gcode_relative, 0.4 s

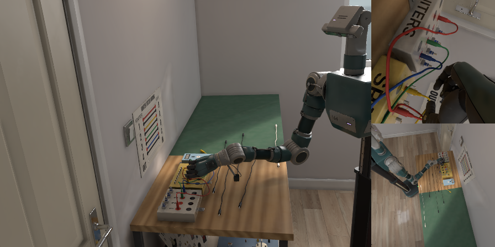R 624 -307 96, 53 -77 -36, 83 56 1, 11, tips 18 29 107, 17 66 108, 6 43 74, -10 41 64, -22 39 58. Base. Camera 1047 1066 851, -28 -90 -34, -94 32 -8

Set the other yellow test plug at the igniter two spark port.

G91 G1 X-24.6 Y-0.3 Z38.4 A5.7 B3.2 C-13.4 S9.9
M100 (index) 0.4 -1.2 0.3
M100 (ring) 0.0 0.0 1.4
M100 (little) -0.2 -0.1 2.0
